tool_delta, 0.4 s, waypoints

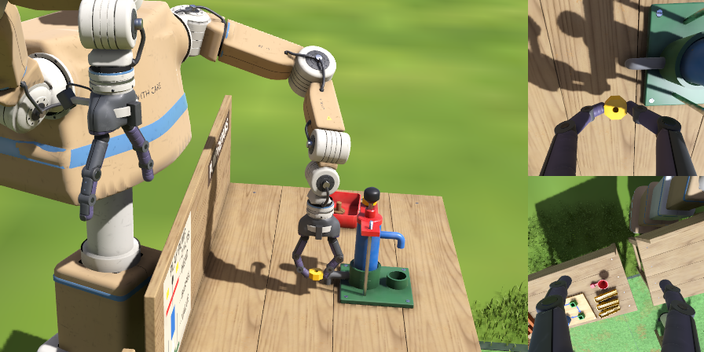R -186 506 1109, 3 100 -1, 44 0 90, 126, tips 0 -74 146, 0 74 147. L 152 973 1719, 1 100 0, 100 -1 -8, 25, tips 0 20 145, 0 -21 146. Base. Camera 1034, 1 40 92, 100 -3 0

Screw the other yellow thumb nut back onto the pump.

R500500500 L499522373501501477485t500490497i500515495 B500500500
